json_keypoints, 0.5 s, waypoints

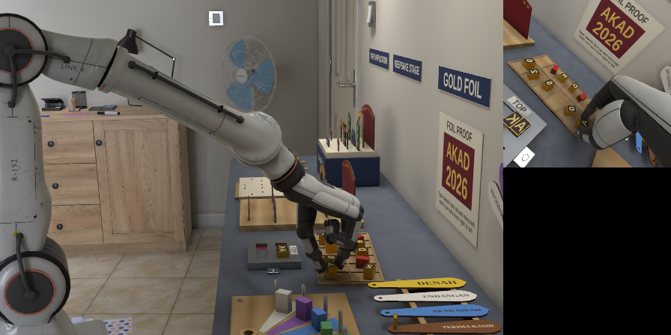R 595 7 841, 5 3 -100, 99 -13 4, 6, tips 21 47 176, 25 84 179, 9 64 89, -14 61 80, -31 60 72. Base. Camera 86 -990 1298, 33 92 -23, 94 -34 -3
{"arm": {"points": [589.3, 4.4, 961.1, 582.4, 9.1, 840.7, 607.7, 5.8, 841.8], "thumb": [20.9, 47.4, 176.4], "index": [25.0, 84.4, 178.6], "middle": [8.9, 64.2, 89.3], "ring": [-14.1, 60.7, 79.5], "little": [-31.2, 59.5, 72.3]}, "base": [0.0, 0.0, 0.000]}

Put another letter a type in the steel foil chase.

{"arm": {"points": [588.9, 4.4, 958.8, 578.8, 9.1, 838.3, 610.6, 5.1, 839.7], "thumb": [20.9, 42.9, 176.4], "index": [23.0, 90.0, 177.6], "middle": [8.9, 62.5, 100.3], "ring": [-14.1, 56.3, 87.1], "little": [-30.1, 55.9, 81.0]}}
